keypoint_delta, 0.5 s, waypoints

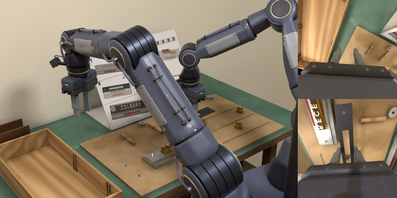R 124 727 1370, 0 100 1, -61 0 79, 40. L -218 626 1232, 0 100 -1, 55 0 84, 38. Base. Camera 803, -1 43 90, 100 2 0

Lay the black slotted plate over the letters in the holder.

R461504389493500505507501490 L500500500499500499499500499 B500500500
